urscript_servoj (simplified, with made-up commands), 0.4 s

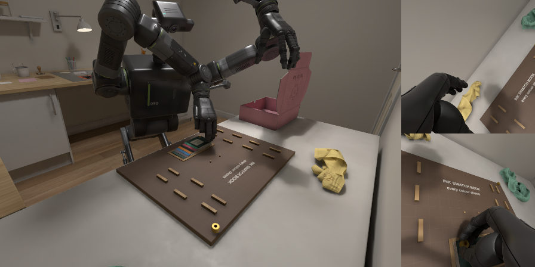R joints 154 -4 -116 112 92 -70 126, 451 60 805, 1 1 -100, 96 -27 0, 6, tips 14 35 124, 24 56 125, 7 57 126, -10 43 56, -22 42 51. L joints 149 44 -85 94 93 -97 49, 541 210 1068, 0 0 -100, -100 0 0, 96, tips 15 12 123, 21 -106 124, 4 -106 125, -13 -107 122, -28 -104 102. Torso joints 93. Camera 1016 -288 1121, -79 44 -42, 47 88 4
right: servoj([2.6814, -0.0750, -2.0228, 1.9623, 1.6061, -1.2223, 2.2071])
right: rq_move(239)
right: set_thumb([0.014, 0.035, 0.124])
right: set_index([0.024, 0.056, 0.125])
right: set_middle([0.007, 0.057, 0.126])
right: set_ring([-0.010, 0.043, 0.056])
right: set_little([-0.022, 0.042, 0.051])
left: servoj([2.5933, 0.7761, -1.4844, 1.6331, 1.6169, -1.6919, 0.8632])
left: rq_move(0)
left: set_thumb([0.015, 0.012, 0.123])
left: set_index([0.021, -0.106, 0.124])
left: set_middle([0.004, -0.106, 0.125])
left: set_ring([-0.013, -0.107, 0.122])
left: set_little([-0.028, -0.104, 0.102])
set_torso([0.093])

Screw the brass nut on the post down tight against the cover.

right: servoj([2.3157, -0.1768, -1.7944, 1.5574, 1.7902, -1.9007, 2.8091])
right: rq_move(255)
right: set_thumb([0.018, 0.051, 0.119])
right: set_index([0.022, 0.050, 0.123])
right: set_middle([0.006, 0.050, 0.122])
right: set_little([-0.021, 0.042, 0.051])
left: servoj([2.5919, 0.7754, -1.4852, 1.6347, 1.6164, -1.6907, 0.8649])
